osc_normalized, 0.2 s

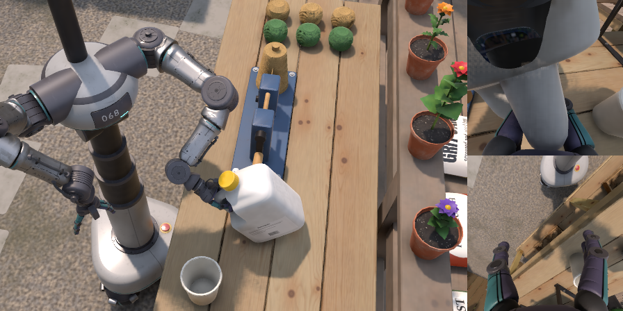R 284 -183 215, 0 0 -100, 0 100 0, 83, tips 0 -50 96, 8 49 97, -8 49 97. L 446 119 157, 76 41 -51, 47 -88 -1, 0, tips 0 -12 89, 8 12 91, -8 -1 95. Camera 961 -319 1385, -43 37 -83, 64 77 1

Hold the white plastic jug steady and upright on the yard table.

[0.000, 0.000, 0.000, 0.000, 0.000, 0.000, -1.00, 0.000, 0.000, 0.000, 0.000, 0.000, 0.000, 0.000, 0.000, 0.000, -0.053, -0.083, -0.001, 0.003, -0.002, -0.026, 1.00, 0.000, 0.000, 0.000, 0.000, 0.007, -0.004, 0.000, 0.008, -0.007]
